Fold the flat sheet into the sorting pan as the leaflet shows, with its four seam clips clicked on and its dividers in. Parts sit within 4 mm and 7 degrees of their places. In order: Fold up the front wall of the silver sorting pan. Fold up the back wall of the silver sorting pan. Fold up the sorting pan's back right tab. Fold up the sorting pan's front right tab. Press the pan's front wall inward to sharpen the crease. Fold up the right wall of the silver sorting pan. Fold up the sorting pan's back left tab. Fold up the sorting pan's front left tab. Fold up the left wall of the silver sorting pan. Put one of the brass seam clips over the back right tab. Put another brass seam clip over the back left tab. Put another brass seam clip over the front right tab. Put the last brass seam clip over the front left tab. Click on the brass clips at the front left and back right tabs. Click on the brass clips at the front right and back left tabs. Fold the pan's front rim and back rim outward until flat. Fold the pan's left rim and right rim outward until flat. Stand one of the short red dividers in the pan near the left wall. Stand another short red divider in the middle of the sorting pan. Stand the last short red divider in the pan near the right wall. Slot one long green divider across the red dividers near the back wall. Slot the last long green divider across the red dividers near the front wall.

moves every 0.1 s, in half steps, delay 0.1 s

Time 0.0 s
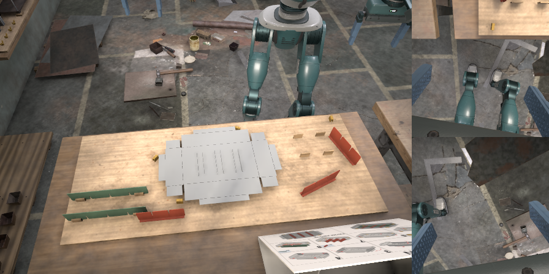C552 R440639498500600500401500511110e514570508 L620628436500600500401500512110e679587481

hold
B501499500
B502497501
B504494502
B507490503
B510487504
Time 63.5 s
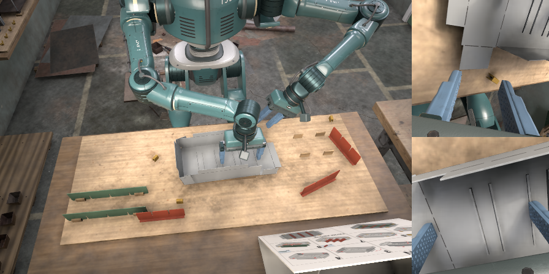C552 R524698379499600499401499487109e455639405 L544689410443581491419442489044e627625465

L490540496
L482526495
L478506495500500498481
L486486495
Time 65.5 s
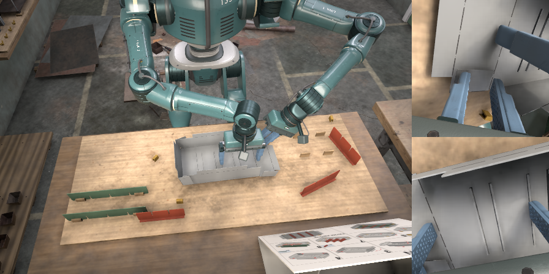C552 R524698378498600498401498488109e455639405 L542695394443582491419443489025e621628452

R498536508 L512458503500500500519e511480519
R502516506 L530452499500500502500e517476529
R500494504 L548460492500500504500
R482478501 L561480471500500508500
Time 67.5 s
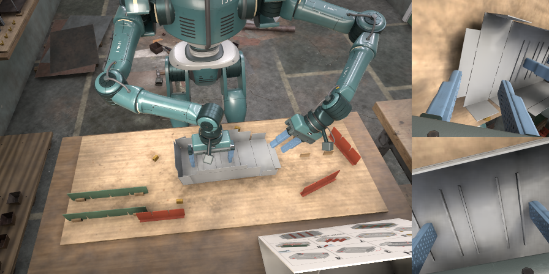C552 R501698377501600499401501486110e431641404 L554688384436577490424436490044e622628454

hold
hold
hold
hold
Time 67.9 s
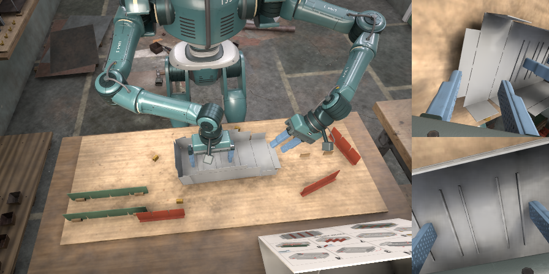C552 R501698377501600499401501486110e431641404 L554688384436577490424436490044e622628454

L498520494
L494538492
L488542493
L484532493
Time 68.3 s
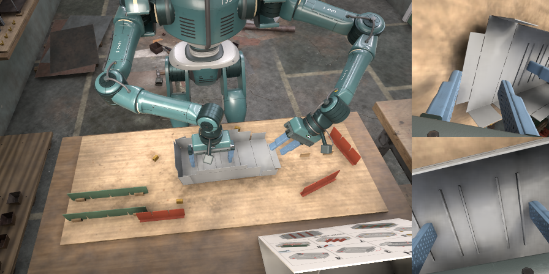C552 R501698377501600499401501486110e431641404 L553693384436577490424436490044e621630452

L482514493
L480494495e495488488
L484476495e498484494
L486464495500502500495e500486498
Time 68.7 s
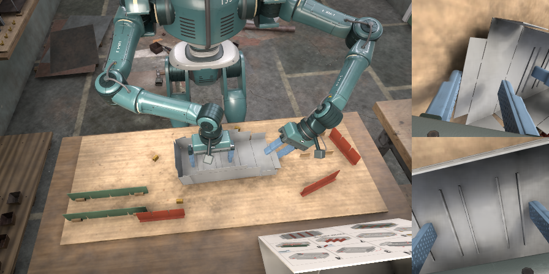C552 R501698377501600499401501486110e431641404 L550695383437577490424436490045e620629450

L480460493500502498500e498480494
L470462493500500494483
L462468492503500488500
L456478492505500482500
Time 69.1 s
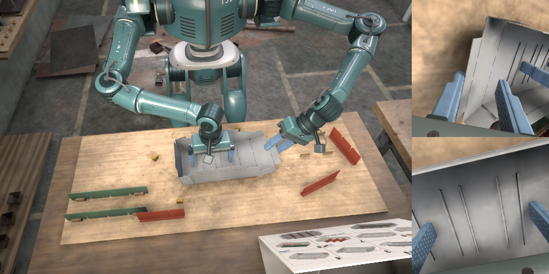C552 R501698377501600500401501486110e431641404 L547687382441580491420440490028e619624447

L458490492505500474500
L464498494504500468489
L470504495504500466500
L470510495506500466500
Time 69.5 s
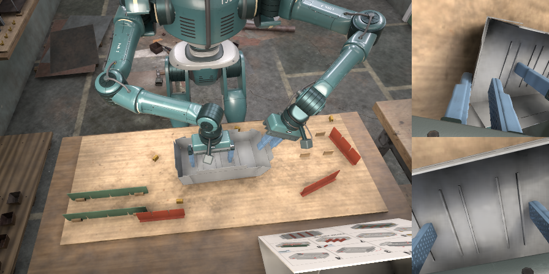C552 R501698377501600499401501486110e431641404 L541685382457590493411456488017e613619440

L476516495506500466500
L478518495505500468491
L482520495506500466500e440478455
L484526495505500468500e440482459
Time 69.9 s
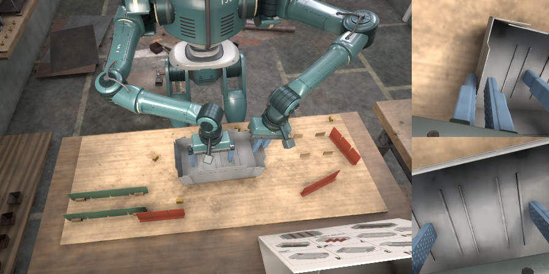C552 R501698377501600499401501486110e431641404 L537688381485599497402485487004e599612427

L488528497503500478500
L492532498503500488500
L496532498502500494500
L498532498
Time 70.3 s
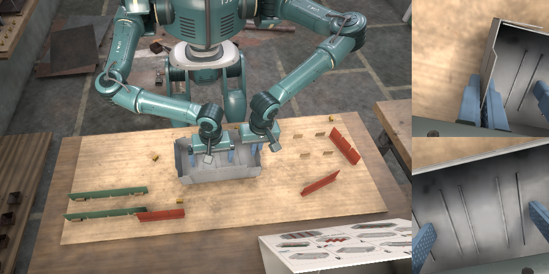C552 R501698377501600499401501486110e431641404 L536692381501600499401501487004e592612423

L498522500500500500500
L498512500
L498512500
L498516500
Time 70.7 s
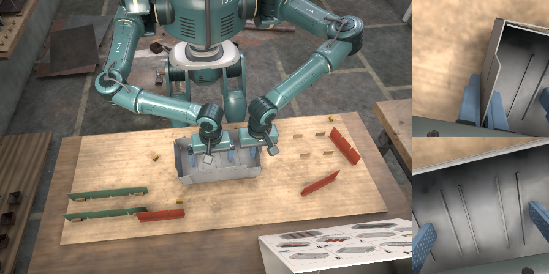C552 R501698377501600499401501486110e431641404 L536696381502600499401502487004e592614422

L496520500
L496520500
L496524500
L496530500
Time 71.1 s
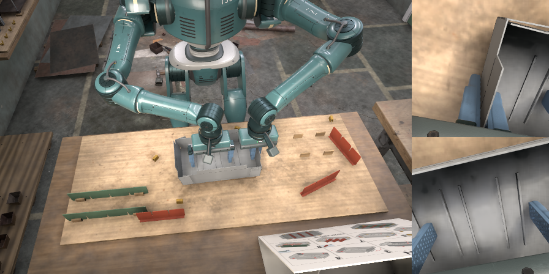C552 R501698377501600499401501486110e431641404 L536697381502600499401501487003e592614422

L496538502
L496542502
L496544502
hold
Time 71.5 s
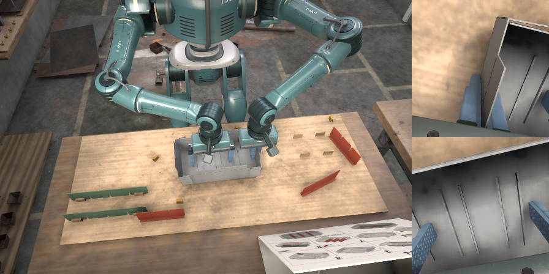C552 R501698377501600499401501486110e431641404 L536697381502600498401501487002e592615422

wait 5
L498524500
L498506498502500500540
L498492496502500500540
L498476496500500500539
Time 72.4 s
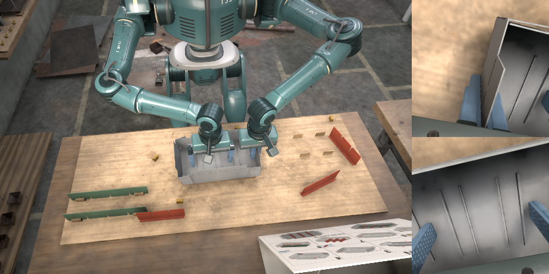C552 R501698377501600499401501486110e431641404 L536697381502600499401502487010e592614422

L504466496500500500500
R494534504 L506462498500500502500
R498512502 L508452498e513470513
R500484500 L512442499500500502505e513466515
